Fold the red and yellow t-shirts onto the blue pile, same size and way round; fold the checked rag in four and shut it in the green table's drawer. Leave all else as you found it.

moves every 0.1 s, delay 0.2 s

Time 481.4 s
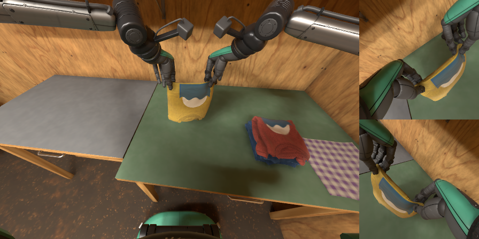C546 R532558351486599495467500594003t517541624i524556627m505563624r487553622l472555609e612523279 L496558348515599498482500402002t514460625i519443626m503443625r487451622l472449610e410501283 E500540

R514489478500497500500 L514489474500498500500e506487495
R514490478 L514491474500498500500e506489496
R514492478499498500500 L514492474e507489496
R514494479499497500500 L514494475499498501500
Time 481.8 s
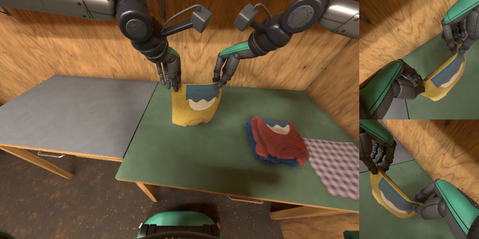C546 R537553342486599496464499593003t517541624i524556627m505563624r487553622l472555609e618522271 L501553338515599498485500401002t514460625i519443626m503443625r487451622l472449610e411496281 E500540

R514494479 L515494476
R514495479500498500500 L515495476500498500500
R515495479500498500500 L515495476500498500500
R515496480499498499500 L515496476500498500500
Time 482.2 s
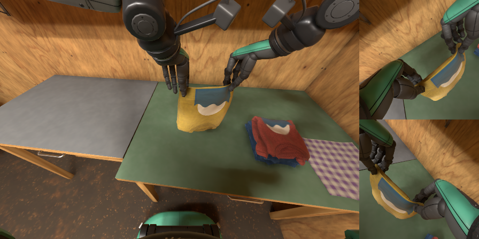C546 R543550333486599495462499592003t517541624i524556627m505563624r487553622l472555609e623524263 L507550328515599498487500401002t514460625i519443626m503443625r487451622l472449610e415491279 E500540

R515496480499498500500 L516496476500498500500
R516497481499497500500 L516497477e516488497
R516498481 L516498478499498500500
R515498482500498500500 L515498480
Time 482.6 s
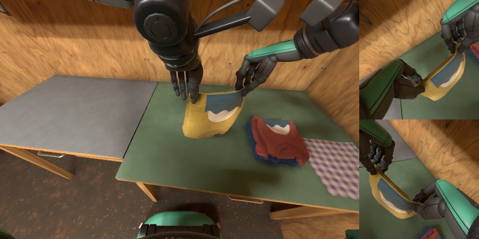C546 R549549325486599494459500591003t517541624i524556627m505563624r487553622l472555609e627526254 L514549318515599499490501400002t514460625i519443626m503443625r487451622l472449610e420487279 E500540

R511499486 L513499483
R508499490 L509499488500499500500
R504500495 L505500494
L501499498
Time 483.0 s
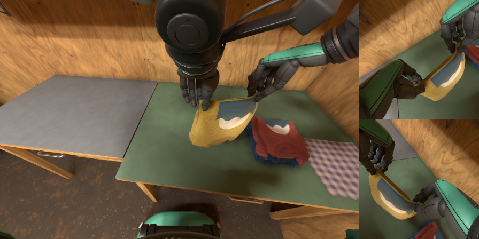C546 R555548318486599494457499590003t517541624i524556627m505563624r487553622l472555609e630528245 L520548310515599499492500400002t514460625i519443626m503443625r487451622l472449610e426484278 E500540

R500500500
hold
R500499500500499500500 L500500500
L500500500
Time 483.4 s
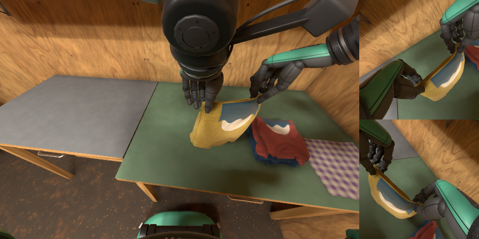C546 R556549317486599494457500590003t517541624i524556627m505563624r487553622l472555609e631529243 L520548309515599499493500400002t514460625i519443626m503443625r487451622l472449610e427483278 E500540

hold
hold
hold
hold
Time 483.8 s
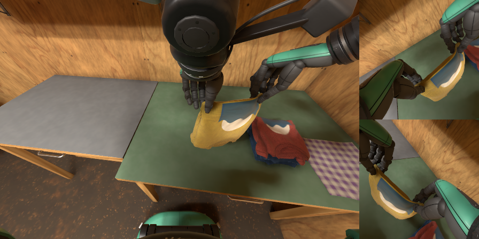C546 R556548317486599494457500590003t517541624i524556627m505563624r487553622l472555609e630529243 L520548309515599499493500400002t514460625i519443626m503443625r487451622l472449610e427483278 E500540

B500498497
B501490487
B501478471
B502466454
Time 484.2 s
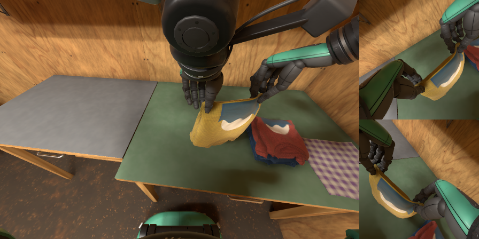C546 R556548317487599494457500590003t517541624i524556627m505563624r487553622l472555609e631529243 L520548309515599499493500400002t514460625i519443626m503443625r487451622l472449610e427483278 E500540

B502457441
B502451433
R502500499 B501449431
B501452434
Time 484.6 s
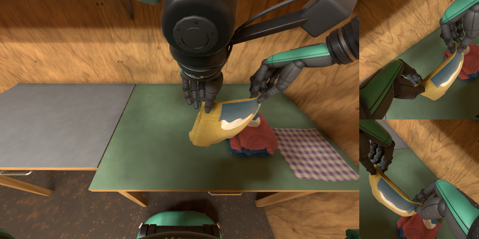C546 R556548317487599494457500590003t517541624i524556627m505563624r487553622l472555609e627529245 L520548309515599499493500400002t514460625i519443626m503443625r487451622l472449610e423483276 E500540

B501458442
B501467455
Rt503530485 B501480472
hold
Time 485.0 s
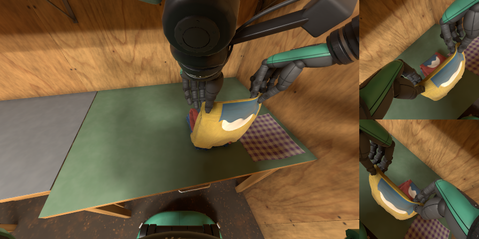C546 R556549317486599494457500590003t516541624i524556627m505563624r487553622l472555609e627529245 L520548309515599499493500400002t515460625i519443626m503444625r487451622l472449610e424483277 E500540

hold
hold
hold
hold
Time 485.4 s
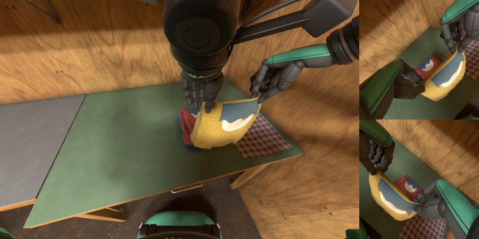C546 R556548317486599494457500590003t516541624i524556627m505563624r487553622l472555609e631529243 L520548309515599499493500400002t515460625i519443626m503444625r487451622l472449610e428483278 E500540

hold
hold
hold
hold
